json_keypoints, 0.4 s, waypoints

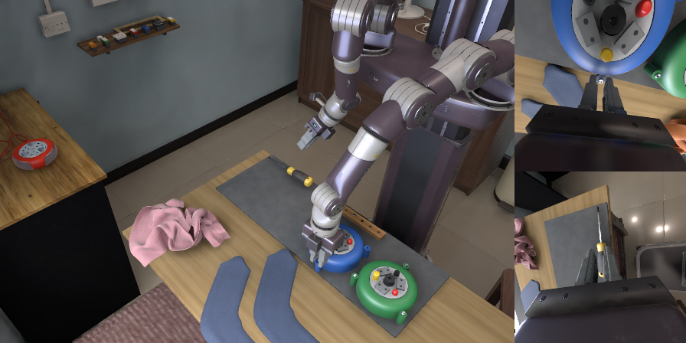R 285 -227 127, 30 -40 -87, -95 -6 -30, 16. L 550 82 60, 1 0 -100, -8 100 0, 16. Base. Camera 1125 474 976, -50 -55 -67, -74 67 0
{"right": {"points": [249.4, -178.1, 231.2, 301.9, -225.6, 132.6, 267.9, -227.6, 122.0]}, "left": {"points": [548.7, 81.7, 179.6, 548.3, 99.5, 59.6, 551.2, 64.1, 59.6]}, "base": [0.0, 0.0, 0.000]}

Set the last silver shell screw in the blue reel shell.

{"right": {"points": [249.4, -178.1, 231.2, 301.6, -225.5, 132.6, 268.1, -227.5, 122.1]}, "left": {"points": [543.1, 79.5, 204.7, 537.7, 99.1, 84.9, 543.1, 60.9, 84.6]}, "base": [0.1, 0.0, 0.000]}
